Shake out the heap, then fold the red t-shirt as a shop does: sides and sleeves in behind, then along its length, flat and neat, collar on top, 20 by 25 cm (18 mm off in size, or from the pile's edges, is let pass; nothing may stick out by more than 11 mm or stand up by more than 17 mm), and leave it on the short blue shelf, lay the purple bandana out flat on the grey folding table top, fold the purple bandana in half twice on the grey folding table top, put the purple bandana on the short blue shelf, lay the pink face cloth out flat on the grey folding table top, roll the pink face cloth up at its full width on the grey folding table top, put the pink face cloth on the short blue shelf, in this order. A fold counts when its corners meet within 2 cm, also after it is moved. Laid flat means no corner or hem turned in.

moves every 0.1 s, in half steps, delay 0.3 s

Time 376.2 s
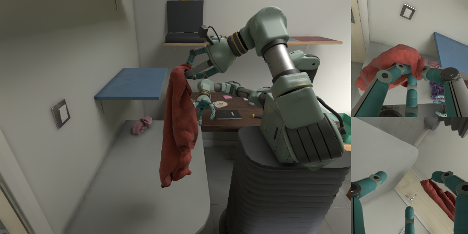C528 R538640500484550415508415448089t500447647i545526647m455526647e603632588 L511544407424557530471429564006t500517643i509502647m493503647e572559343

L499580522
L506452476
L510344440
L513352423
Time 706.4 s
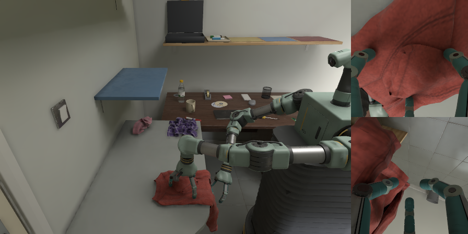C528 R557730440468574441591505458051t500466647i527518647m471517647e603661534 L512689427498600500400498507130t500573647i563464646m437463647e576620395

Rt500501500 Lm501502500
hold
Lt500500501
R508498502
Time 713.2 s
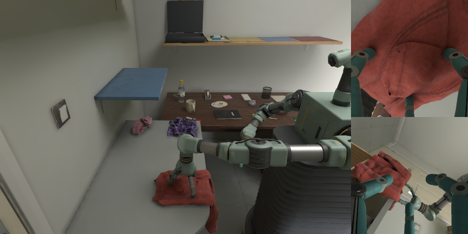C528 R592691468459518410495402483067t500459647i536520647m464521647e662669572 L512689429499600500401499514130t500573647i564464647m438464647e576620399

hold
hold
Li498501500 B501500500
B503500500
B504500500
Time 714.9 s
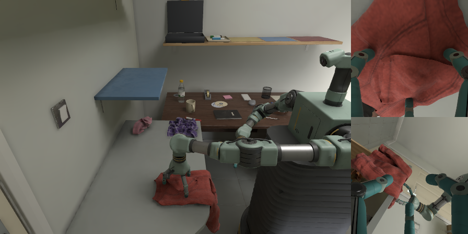C528 R583691469460517410496401483067t500459647i536520647m464521647e654669573 L504689430500600500401500515132t500573647i563463647m435461646e568620400

B509500500
B509500500
Li496504501m504504501 B508500500
Lt500501500i499503500m502503501 B507500500
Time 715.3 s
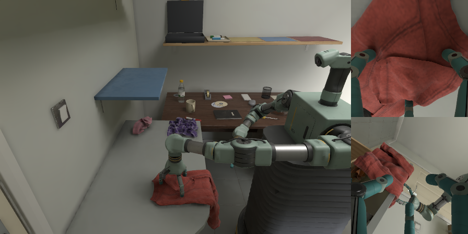C528 R579691469460517410496401483067t500459647i536520647m464521647e650669573 L499689430500600500401500515126t500569648i561463647m437462647e563620400

Li500502500 B506500500
Lt500502499m501503500 B505500500
Li500502500m501503500
hold
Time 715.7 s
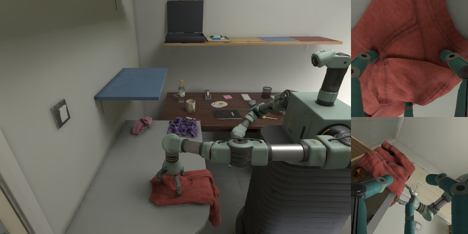C528 R575691469460517410496401483067t500459647i536520647m464521647e647669573 L496689430500600500401500515122t500567648i559464647m440462647e560620400

hold
hold
Lm501503501
Li500502500
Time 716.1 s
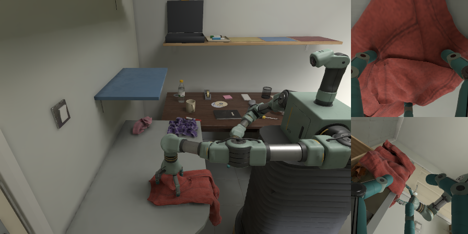C528 R574691469460517410496401483067t500459647i536520647m464521647e645669573 L495689430500600500401500515124t500569647i559463647m439462646e559620400

hold
hold
L504498497500500500500m501503500
hold
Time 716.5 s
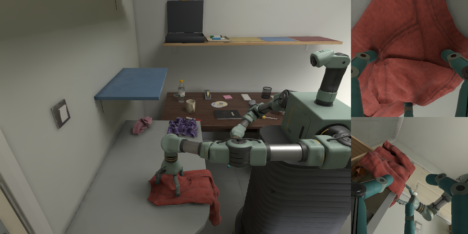C528 R575691469460517410496401483067t500459647i536520647m464521647e645669573 L495689430500600500401500515124t500569647i559464647m439462647e559620400

hold
hold
hold
Rt500492500i506504500m494504500 L504482497
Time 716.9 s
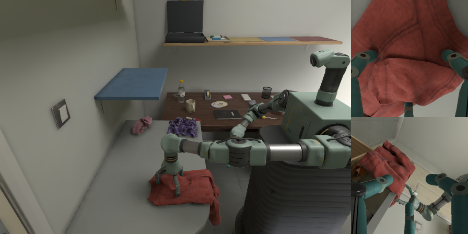C528 R575691469460517410496401483067t500459647i536520647m464521647e645669573 L495689430500600500401500515124t500569647i559464647m439463646e559620401

R501502498501500503500t500484500i514508500m486508500 L504464497
R501504498t500479500i518511500m482510500 L509436496503500504500
R501508498502500505500 L515420492507502504500t500504500i504498500m497500500
R503508499502500505500 L527416480516504509500m497499500
R504508497502498505500t500498500 L535424469521506511500
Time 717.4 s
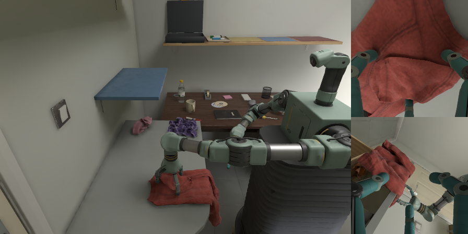C528 R574691469460517410496401483088t500447647i545525647m456526647e645669573 L495686430500600500401500515123t500569647i560465647m439464646e559619400

R502506496 L533446468521506511500
R500502496501500503500 L522468480
R501500498
hold
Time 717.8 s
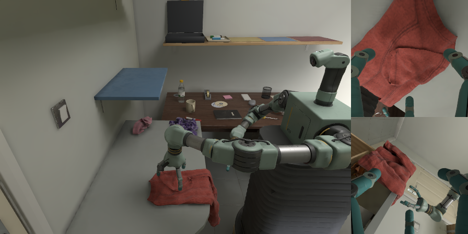C528 R575693470460516410499402483110t500437647i555531647m446531647e647671572 L499673427495600508402493517130t500573647i563463647m437464646e559610384

hold
hold
hold
hold
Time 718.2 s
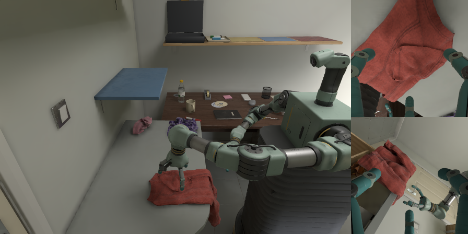C528 R574693469459516410500402482110t500437647i555532647m446531647e648672571 L500671426493599512402491518130t500573647i564463647m437464646e560609375

L502498496
hold
hold
R501500498499498502500 L521482477509502505500t500493500i495503500m505503500
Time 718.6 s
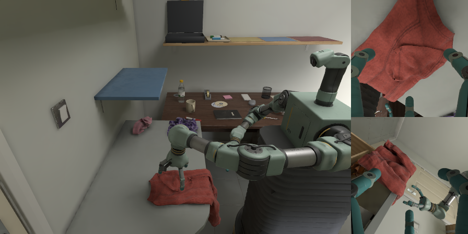C528 R574693469459516410500402482110t500437647i555532647m446531647e648672572 L500671426493599512402491518130t500573647i564463647m437464646e560609375

R500504500501498503500 L541466459518504510500i491505500
R501508498500498504500 L559454439526506514500i496502500m505503500
R501508498502500505500 L570458431530508516500i496502500m505503500
R504510497501500507500 L576472432533510518500
R500512500502500508500 L578486436533510518500t500499500
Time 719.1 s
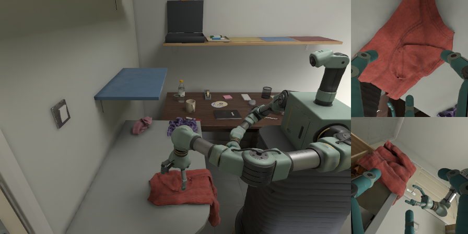C528 R574694470460516410501402482110t500437647i555532647m446531647e648673571 L503668422490598517403487518119t500567647i557467647m441466646e562609368

R500512500502500508500 L583496440533510518500t500498500i499501500
R500514500502498508500 L586498442533510518500i495503501m506503501
R500514500501498507500 L587500445532510517500i500501500m500500501
R500514500500498509500 L589502446533510515500t500497500i495503500m504502500
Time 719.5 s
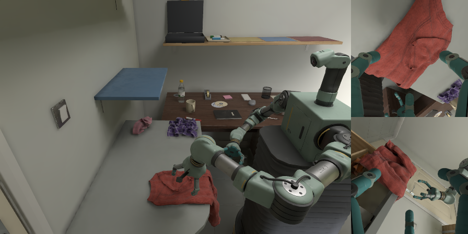C528 R574696469459515410505402482110t500437647i555532647m446531647e650675569 L515663412481591536406473520113t500565647i555468647m445468646e573612342

R500514500500500509500 L588504448533510515500t500499500i502499500m498499500
R502516501501500510500 L589504450532510517500i502499500
R502514501502500508500 L589504453533510518500
R500516500502498508500 L588506455533510518500
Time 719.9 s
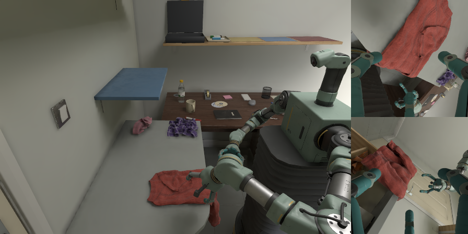C528 R574698469460514409509402481110t500437647i555532647m446531647e652678567 L528664404476582551410461519108t500564647i553470647m447469647e591620323

R500516500501498510500 L587514457535510519500
R500518500501498510500 L584524459535510519500
R499518502501500510500 L579536463533510518500
R499516502501500510500 L573546467532510517500
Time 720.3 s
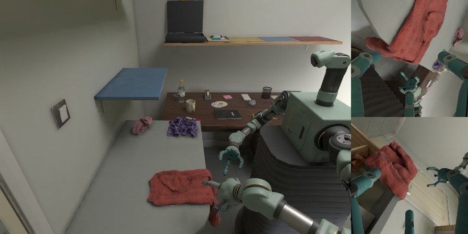C528 R574701469460512409515403480110t500437647i555532647m446531647e653681564 L544664395471566569416448515110t500563647i555469647m446469647e612623310

R500516500501500510500 L565558472528508515500
R502514501502498508500 L559564475526508514500
R500514500502498508500 L553572479528508515500
R499516502502498508500 L546578482529508518500
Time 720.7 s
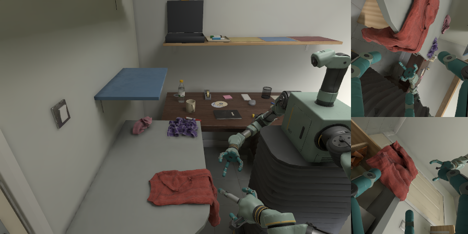C528 R574705469459511409521404479110t500437647i555532647m446531647e655684561 L557671389470548582423437508110t500563647i555469647m446469647e630622303

R499518502501500510500 L533586486529508518500
R501518503501500507500 L515590492527506517500
R502516501 L502594496522506514500
R502516501501500503500 L493596501518504512500
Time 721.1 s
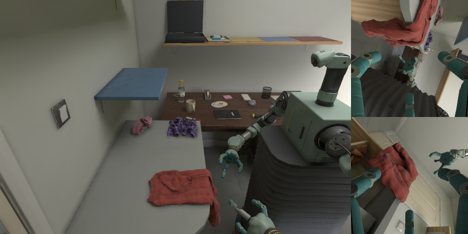C528 R573707469460510409526406478110t500437647i555532647m446531647e656686559 L566683385470532590428430501110t500563647i555469647m446469647e634624303

R500516500 L487596502515504510500
R500516500 L482594504513504509500
R493524501499500502500 L471590507511504508500
R484534500 L460584510509502505500
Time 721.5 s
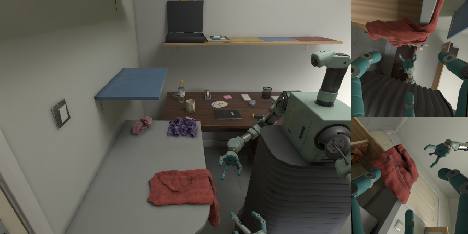C528 R573711469459509409528407478110t500437647i555532647m446531647e657688556 L566699384471517594434425493110t500563647i555469647m446469647e630638306

R462542498 L447572517505502503500
R442542493 L437558523
R433532493 L441542525
R438520493 L452526522
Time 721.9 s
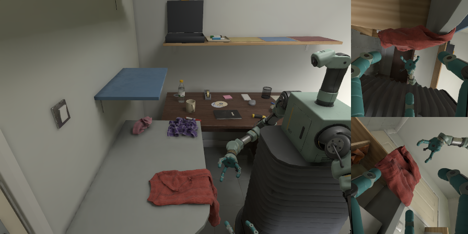C528 R572715469459509409529407478110t500437647i555532647m446531647e656690554 L561714385473509596437423489110t500563647i555469647m446469647e624655315

R459508496 L470512513
R480502498
L496498503
hold
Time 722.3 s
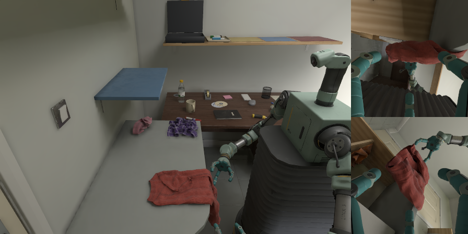C528 R561721468459508409529407479110t500437647i555532647m445531647e648693547 L551722389473508596437423489110t500563647i555469647m446469647e616665324

hold
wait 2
R499496502 L501498503
R500496504 L500498504
hold
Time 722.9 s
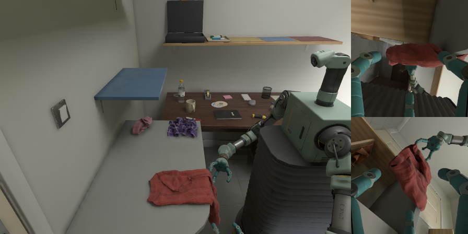C528 R559721468459509409529407478110t500437647i555532647m445531647e645693546 L550722389473509596437423489110t500563647i555469647m446469647e614666325

hold
hold
R500498500 L499496502
R493498496 L493496505
R484498491 L483496511
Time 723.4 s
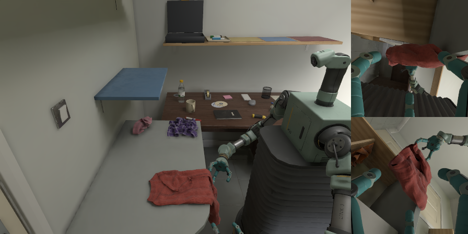C528 R559721468459509409529407478110t500437647i555532647m445531647e645693547 L550722390473509596437423489110t500563647i555469647m446469647e614666326

R471498482 L471498520
R464500474 L463498530
R462500466 L465498543499500502500
R464500458 L473498549
R470500451 L485496558
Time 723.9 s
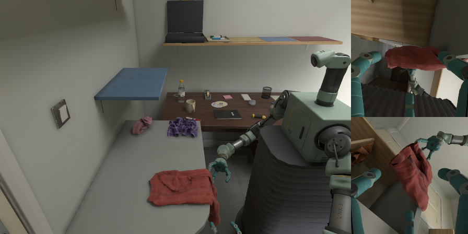C528 R557721467459508409529407478110t500437647i555532647m445531647e643693545 L547722391473509596437423489110t500563647i555469647m446469647e612667327

R474500447 L491496559
R481498447 L496498562
R487498449 L499498561
R492496457 L501498553e490508515
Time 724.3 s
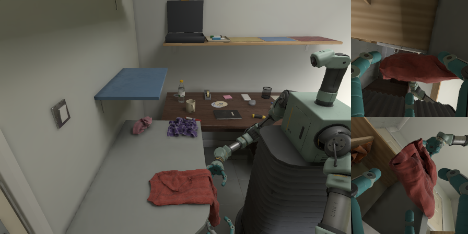C528 R550722460459508409529407478110t500437647i555532647m445531647e636695540 L542722399473509596437423490110t500563647i555469647m446469647e608669331

R496498466 L502498542e491506513
R500498479 Le493502508
L500496512
hold
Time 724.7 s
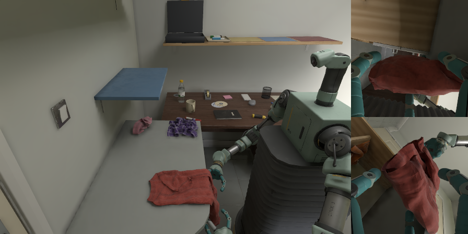C528 R547722452459508409529407478110t500437647i555532647m445531647e632696534 L541722409473509596437423489110t500563647i555469647m446469647e607671334

L502496501
hold
hold
hold
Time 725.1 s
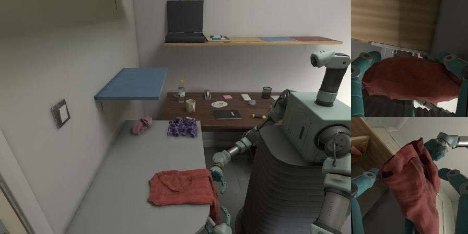C528 R547722449459509409529407478110t500437647i555532647m445531647e631697533 L541722412473509596437423489110t500563647i555469647m446469647e607671335

L502498501
hold
Rt500510500i494496500m506497500 Lt500492500i495503500m505503500
Rt500514500i490494500m510495500 Lt500487500i491505500m509505500
R501496498i490494500m510494500 L504498502502498501500i491505500m509505500
Ri490494500m510494500 Li491505500m509505500
Rt500502500i490494500m510494500 L505498503t500497500i490505500m510506500
R503498499t500503500i490494500m510494500 Lt500497500i490506500m510506500
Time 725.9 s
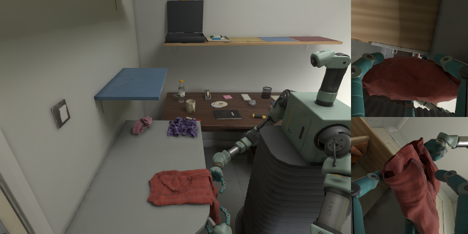C528 R547722449459509409529407478097t500445647i550529647m450529647e631697533 L541722412473509596438423489099t500556647i551471647m450471647e607671335

R503498499t500506500i489494500m510494500 L503496504t500495500i490506500m510506500
Rt500512500i489494500m511494500 Lt500489500i489506500m511506500
R501498498t500512500i489494500m511494500 L504496502t500488500i489506500m511506500
Rt500512500i489494500m511494500 L504496502t500488500i489507500m511506500
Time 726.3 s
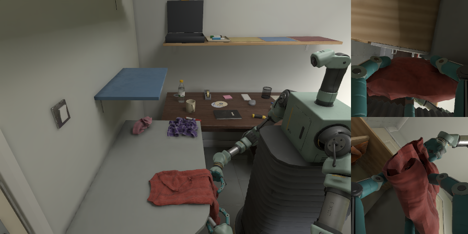C528 R547722448459509409529407478075t500451647i538522647m462522647e631697533 L542723412472508596438423488077t500549647i539477647m461478647e607672335

Rt500513500i489494500m511493500 L504496502t500487500i488507500m512507500
R503496499502500501500t500513500i490494500m510494500 L504496502t500487499i489507499m511506499
Rt500513500i495497500m506497500 Lt500487500i494503499m506503499
R503496499t500504499i495497498m506497498 L504496502t500494499i495503498m505503498
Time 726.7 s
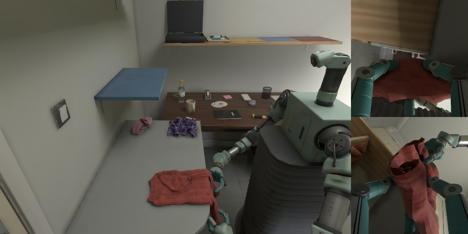C528 R547722448459509409529407478043t500467647i524514647m476514647e631697532 L542722412472508596438423488045t500535647i525486647m475486647e608672335

R503498499t500512495i483490491m518490491 L503496504t500489496i483509492m517510492
R501498498t500519490i474485483m526485483e500504491 Lt500482490i473515483m527516483
R502498496t500515493i481489488m519489488 L505498503t500482491i476514484m524514484
Rt500506497i487495493m512495493 L505498503t500490495i482508489m518508489
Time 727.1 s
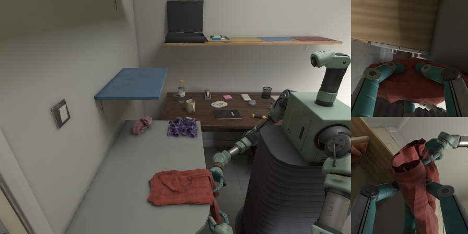C528 R547722448459509409529407477021t500479646i515509646m485509646e631697533 L542722412472508596438423488022t500521646i516491646m484491646e608672334

Rt500503499i491497496m509497496 Lt500493497i485506492m514506492
R503496499t500501500i493498498m507498498 L504496502t500495498i487504494m512505494
R503498499t500500501i495499499m505499499 L504498502t500496499i489503495m510504495
Rt500499501i497500500m503500499 L504500502t500498499i491502496m509502496
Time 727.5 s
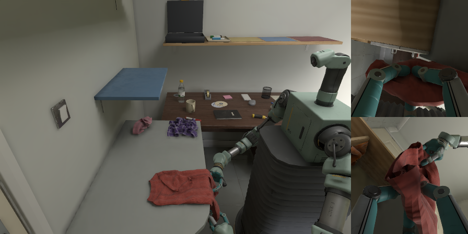C528 R547722447459509409529407477004t500487643i509503643m492503643e631697532 L543722413472508596438423488005t500513642i509498643m492498643e608672334

R502502501t500499501i498501500m502501500 L502502501t500499500i493501498m507501498
R502502501t500499501i498501500m501501500 L501502503t500500501i495500499m505500499
R502502501t500498501i499501501 L502502501t500501501i497499499m503499499
R502502501m501501501 L502502501t500501501i497499500m502499500
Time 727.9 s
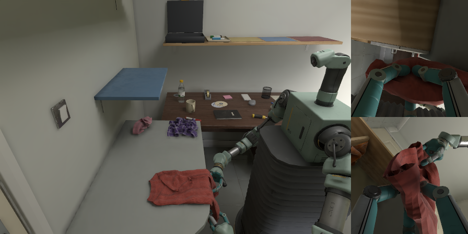C528 R547722447459509409529407477007t500485645i509503644m491503645e632697532 L543723413472508596438423488006t500514643i509498644m491497644e608672334

R502502501i500501501m500501501 L502504501t500502501i498499500
R502504501 L502504501t500502501i499499500m501499500
L502504501i499499500m501499500
R502502501 L502504501i500499500
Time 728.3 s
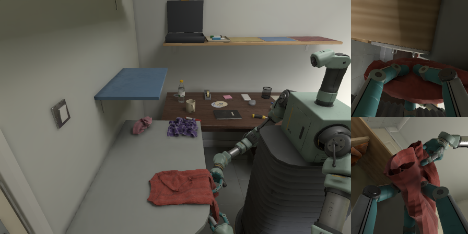C528 R547723447459509409529407478009t500484646i510505646m490505646e632697531 L543723413472508596438423488008t500515645i510496645m491496645e608672335

R502502501 Lt500501500m500499500
R502502501t500499501 L501504503
R502502501 Lt500501501m500499501
R502502501 L504504502i500499501
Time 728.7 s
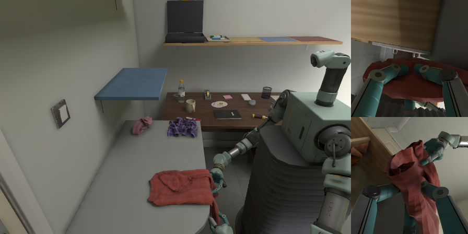C528 R547724447459509409529407477010t500483646i510505646m490505646e632698531 L543725413472508596438423488011t500517646i510495646m490495646e608673336

R502502501 L502502501
R502502501t500501500 L502504501
R501502503 L502502501i499500500
Lt500499500
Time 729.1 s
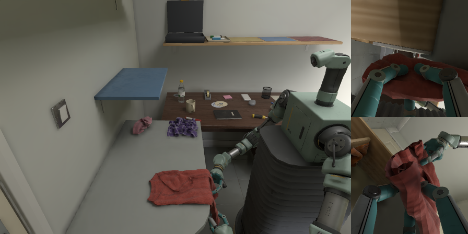C528 R547725447459509409529407477011t500482647i510505646m490505646e632698530 L543726413472508596438423488013t500519647i511494646m489494647e608674336

hold
hold
Lm502501500
hold
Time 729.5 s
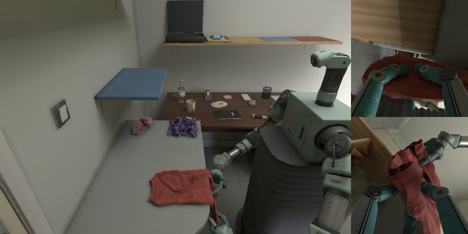C528 R547725447459509409529407478010t500483647i510505646m490505646e632698530 L543726413472508596438423488013t500518647i511494647m489494647e608674337

R502498501 L500498500
R502502501 L501502498498502499500i499501500
R501508503498500499500 L501506498t500499500
R501510503 L502508496
R503512504 L502508496i498500499
R503510504 L502508496
R503510504 L504510497m502501499
R503510504 L502510496
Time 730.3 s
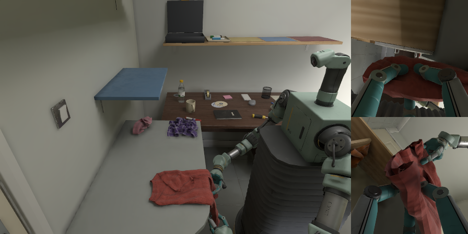C528 R547726447459509409529407478010t500483647i510505646m490505646e631698529 L543728412473509596437423489011t500517647i511495647m490495647e607674338

R503510504 L502508496
L501504498
hold
hold
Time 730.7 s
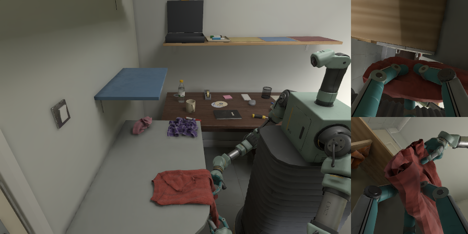C528 R547728448459509409529407478010t500483647i510505646m490505646e632698528 L543729412473509596437423489010t500517647i510495647m490495647e607675339

hold
R501498503t500502499i497499499m503498499 Lt500497499i496502499m504502498
R501498503501500503500t500509495i488493493m512493493 Lt500490496i487507493m513507493
Rt500517491i478488485m522488485 Lt500482491i477512485m523512484
R501498503t500521487i472485477m528485477 Lt500478487i471515476m530515476
Rt500519489i473486478 L504496502i471515476m529515476
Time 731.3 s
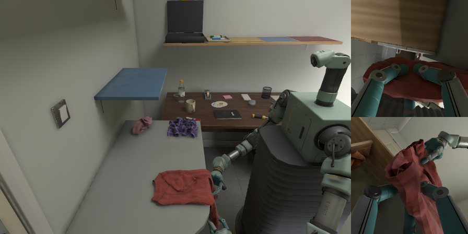C528 R547730448459509409529407478010t500484646i510505646m490505646e632699528 L543731411473509596437423489010t500517647i510495647m490495647e607676339

hold
Li471514477
hold
hold
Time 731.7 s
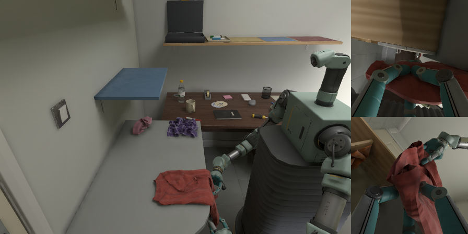C528 R547730448459509409530407478003t500489644i508503645m492502645e632699528 L543730411473509596437423489003t500512645i509498646m492497646e607676339

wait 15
R509494500497500494500 L509492500501500494500
R519488499494500485500 L521488500503498486500
R531480497490502476500 L536480497506498476500
R541474495487504470500 L548474496510496469500
R549470495484504466500 L552468496512496466500
R548470496483504464500 L554466497511496463500e527468455
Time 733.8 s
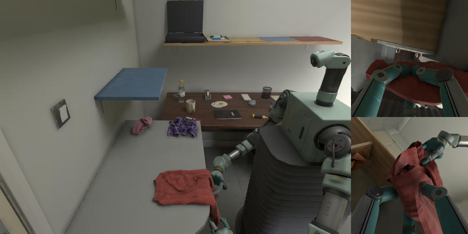C528 R549729448460509409525405480003t500489644i508503645m492502645e632699528 L545730411473509596434426488003t500511645i509498646m492497646e608675338

R546466495483504464500 L552464496511496463500e524466456
R546466495483504464500 L550464496511496463500e522464460
R545464497483504464500 L548464496511496463500
R546464495482504463500 L545464497512496461500
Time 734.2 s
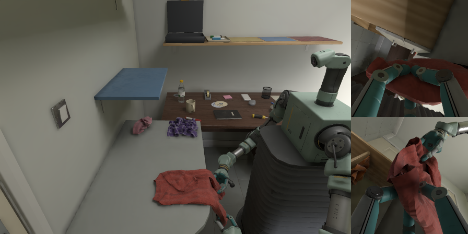C528 R555725447459509409509401486003t500489644i508503645m492502645e638698534 L552726411472509596422439483003t500511645i509498646m492497646e613671331

R543464496482504463500 L543462496512496461500
R543462496482504463500 L543462496512496461500
R538460498483504464500 L540460497512496461500
R535458499483504464500 L536458497514496462500
